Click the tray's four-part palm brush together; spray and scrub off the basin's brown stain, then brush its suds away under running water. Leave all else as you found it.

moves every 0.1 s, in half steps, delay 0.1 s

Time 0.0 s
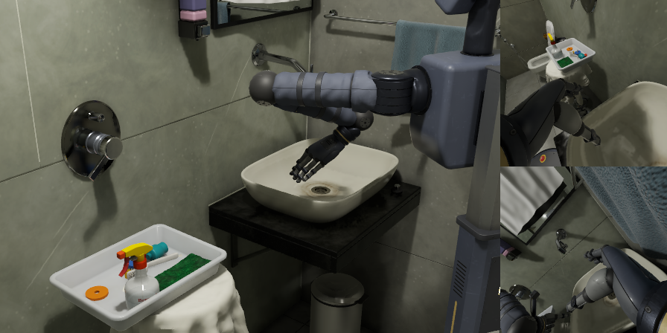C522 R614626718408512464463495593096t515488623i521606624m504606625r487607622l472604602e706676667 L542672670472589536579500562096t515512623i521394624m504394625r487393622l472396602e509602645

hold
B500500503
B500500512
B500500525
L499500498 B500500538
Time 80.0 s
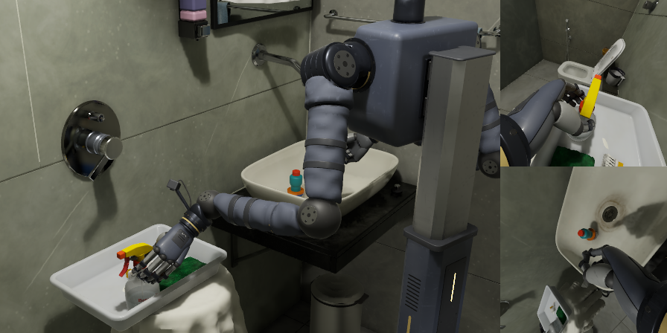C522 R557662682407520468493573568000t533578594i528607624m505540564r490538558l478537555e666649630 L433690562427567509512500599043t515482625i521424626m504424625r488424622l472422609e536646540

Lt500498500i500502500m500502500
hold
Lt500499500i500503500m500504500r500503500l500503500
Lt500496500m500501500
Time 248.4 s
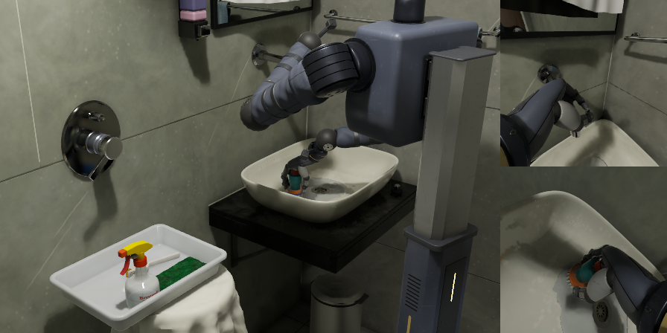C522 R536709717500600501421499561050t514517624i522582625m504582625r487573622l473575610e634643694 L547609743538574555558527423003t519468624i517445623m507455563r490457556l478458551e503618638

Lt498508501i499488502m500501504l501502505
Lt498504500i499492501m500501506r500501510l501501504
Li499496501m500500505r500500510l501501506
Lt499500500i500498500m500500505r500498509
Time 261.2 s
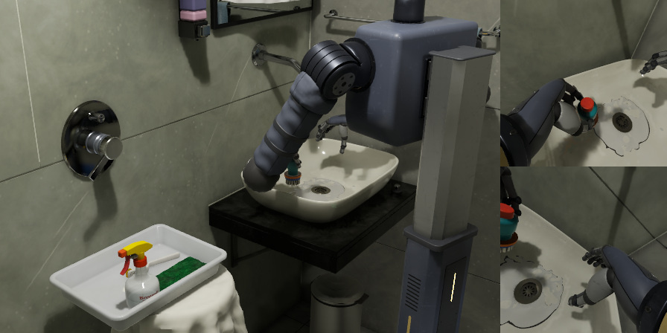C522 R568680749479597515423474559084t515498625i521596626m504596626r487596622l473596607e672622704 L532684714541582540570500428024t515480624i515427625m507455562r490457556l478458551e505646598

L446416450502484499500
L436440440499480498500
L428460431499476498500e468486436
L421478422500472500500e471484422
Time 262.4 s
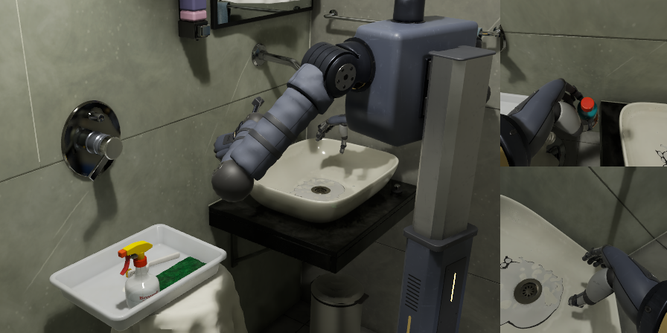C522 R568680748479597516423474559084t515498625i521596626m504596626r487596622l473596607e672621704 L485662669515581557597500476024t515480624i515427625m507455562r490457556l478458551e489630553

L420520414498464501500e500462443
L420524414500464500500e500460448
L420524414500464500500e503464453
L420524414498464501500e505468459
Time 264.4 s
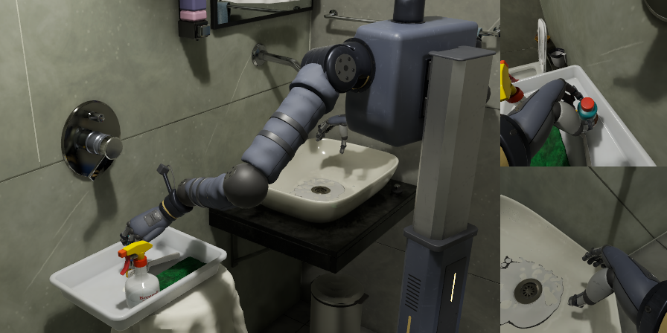C522 R568680748479597516423474559084t515498625i521596626m504596626r487596622l473596607e672622704 L420695602461581544574500567024t515480624i515427625m507455562r490457556l478458551e497626535

hold
hold
hold
L497506502t500488498
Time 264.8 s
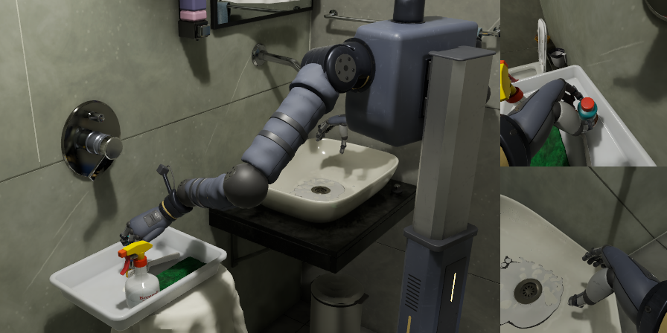C522 R568680748479597516423474559084t515498625i521596626m504596626r487596622l473596607e672622704 L420695602461581544574500567024t515480624i515427625m507455562r490457556l478458551e497626535

L494516505
L490522507499500498500
L490522507t500491499i501509499
L495518504t500497500i500503500
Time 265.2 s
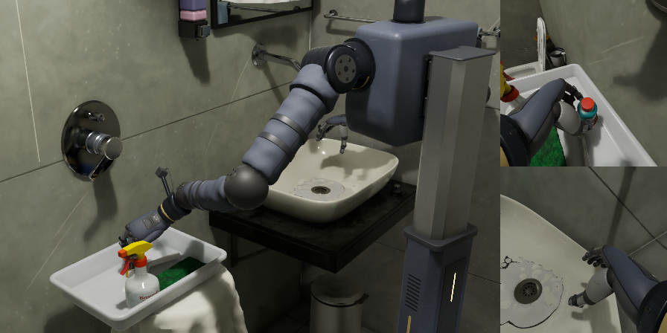C522 R568680748479597516423474559084t515498625i521596626m504596626r487596622l473596607e672622704 L419698603461581543574500567024t514480624i515427625m507455562r490457556l478458551e497628538

L500510500t500501500i500499500
Lt500502500i500498500
Lt500503500i500497500
Lt500504500i500496500
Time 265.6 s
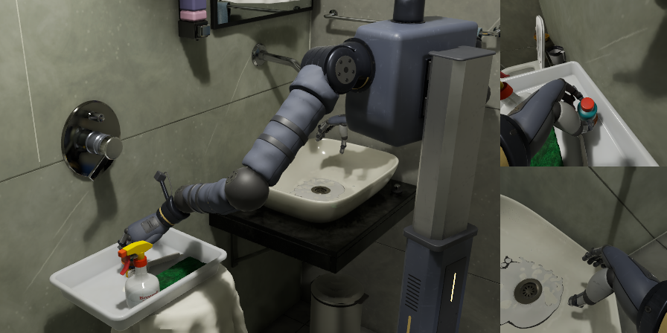C522 R568680748479597516423474559084t515498625i521596626m504596626r487596622l473596607e672622704 L418700604461581543574500567027t514482624i515425626m507455562r490457556l478458551e497630539

Lt501509500i500491500m500501505r500501502l500500502
Lt501507500m500502507r500502506l501502505
Lm500502507r500501504l501503506
Lm499500506r500501502l500501503
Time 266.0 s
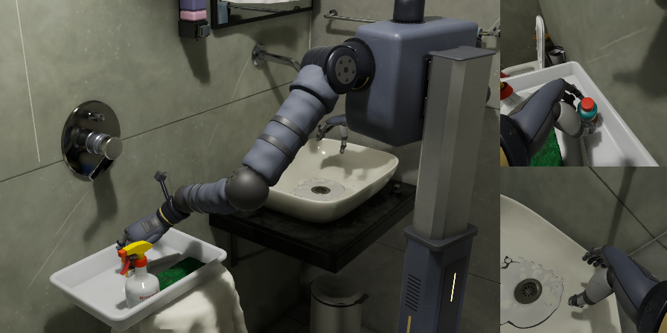C522 R568680748479597516423474559084t515498625i521596626m504596626r487596622l473596607e672622704 L418701604461581543574500567038t515490624i515417626m507457567r490458558l478459553e497630539

Lm499499505r500502504l500500502
Lm500499503l500500502
hold
Lr500500502
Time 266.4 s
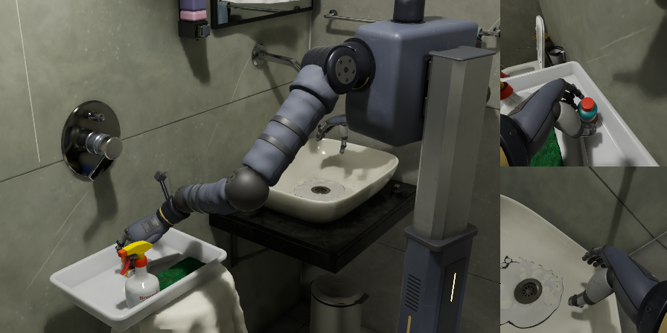C522 R568680748479597516423474559084t515498625i521596626m504596626r487596622l473596607e672622704 L418700604461581543574500567040t515491624i515416626m506456574r490461564l478460557e497630539

L499496498l501500501
L500480497r500499501
L504460495r500499501e489472478
L507448492l500501501e486464473
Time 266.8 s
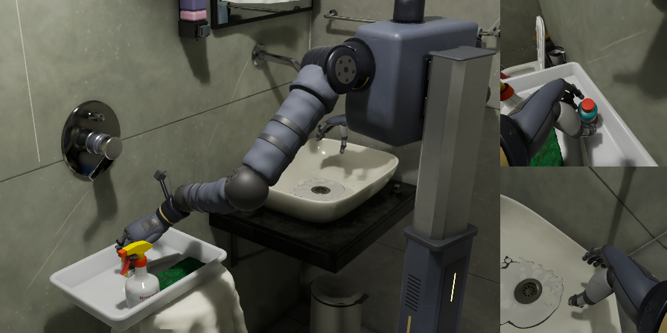C522 R568680748479597516423474559084t515498625i521596626m504596626r487596622l473596607e672622704 L418700604461581543574500567040t515491624i515416626m506456574r490461565l479460559e497629539

L507442492t500501500i500499500e484460472
L507434492e484456472
L507428492t500504500i500496500e483450470
L507422492e483444470
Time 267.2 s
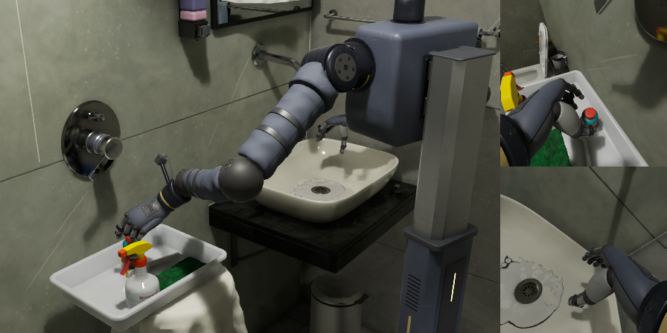C522 R568680748479597516423474559084t515498625i521596626m504596626r487596622l473596607e672622704 L419688602461581543574500567041t515491624i515415626m506456574r490460566l479461560e494620532

L509418491t500504500i500496500e483438470
L507426492e487444475
L505444494t500502500e493458480
L502464496e496476491
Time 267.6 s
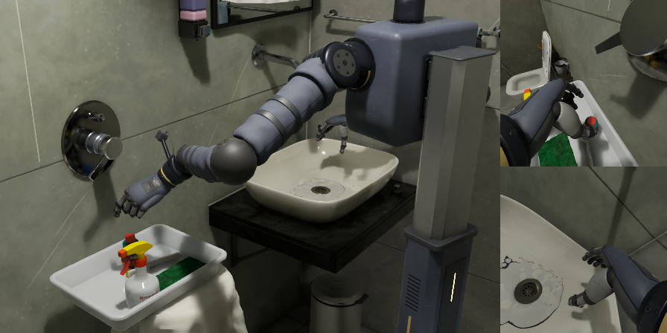C522 R568680748479597516423474559084t515498625i521596626m504596626r487596622l473596607e672622704 L421669600461581543574500567047t515496624i514410626m506456574r490460566l479461560e490608526

L502478499e498486494
L502488499
hold
hold
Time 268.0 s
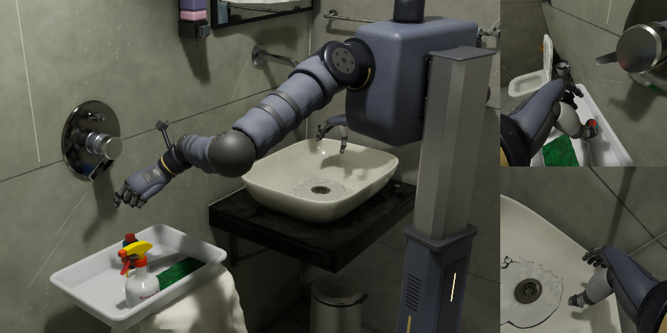C522 R568680748479597516423474559084t515498625i521596626m504596626r487596622l473596607e672622704 L422664600461581543574500567049t515497624i514410626m506456574r490460566l479461560e490604525

L500500500
hold
hold
hold
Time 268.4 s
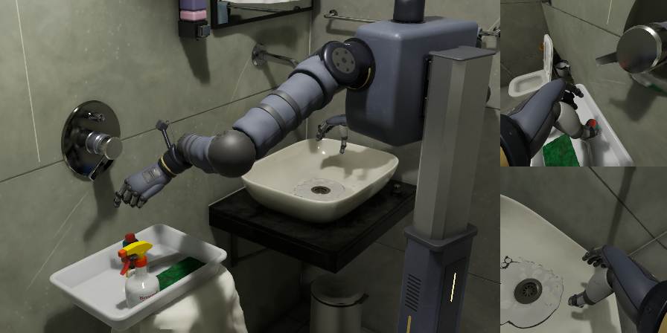C522 R568680748479597516423474559084t515498625i521596626m504596626r487596622l473596607e672622704 L422664599461581543574500567049t515497624i514410626m506456574r490460566l479461560e490604525

hold
hold
hold
hold
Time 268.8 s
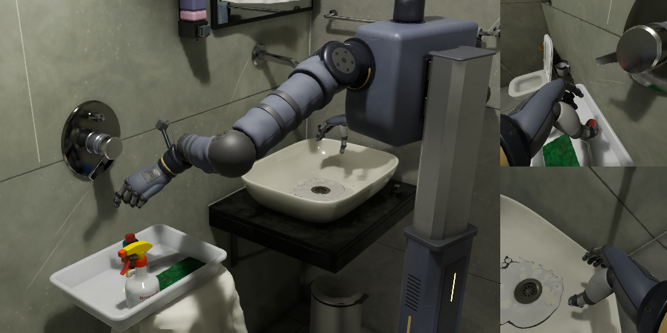C522 R568680748479597516423474559084t515498625i521596626m504596626r487596622l473596607e672622704 L422664599461581543574500567049t515497624i514410626m506456574r490460566l479461560e490604525

hold
hold
hold
hold
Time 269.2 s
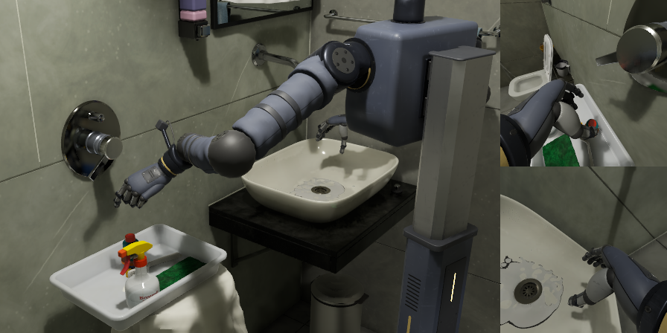C522 R568680748479597516423474559084t515498625i521596626m504596626r487596622l473596607e672622704 L422664599461581543574500567049t515497624i514410626m506456574r490460566l479461560e490604525

hold
hold
hold
hold
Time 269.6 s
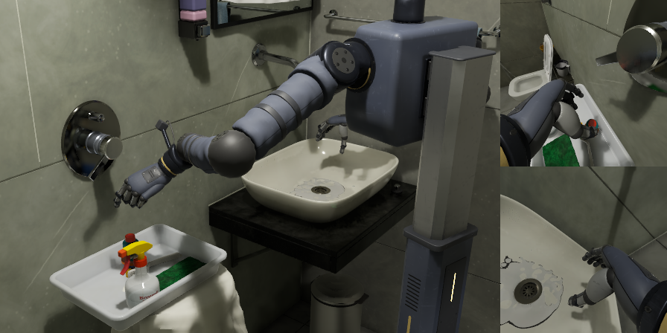C522 R568680748479597516423474559084t515498625i521596626m504596626r487596622l473596607e672622704 L422664599461581543574500567049t515497624i514410626m506456574r490460566l479461560e490604525

done
